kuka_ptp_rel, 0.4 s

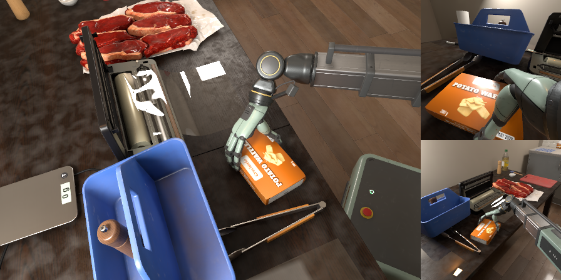R joints -12 88 95 90 45 -79 -41, 588 277 25, -40 26 -88, 54 84 0, 96, tips 16 -22 117, 21 113 119, 4 113 121, -12 116 116. Torso joints 460. Camera 446 719 765, 31 -48 -82, -89 -44 -8

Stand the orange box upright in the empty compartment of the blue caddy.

PTP_REL {A1 0.02, A2 3.88, A3 0.3, A4 0.4, A5 -0.44, A6 -2.75, A7 2.77}
SET_index({index_x -0.1, index_y -1.3, index_z 0.7})
SET_middle({middle_x 0.3, middle_y -1.9, middle_z 0.8})
SET_ring({ring_x 0.0, ring_y -1.5, ring_z 1.0})
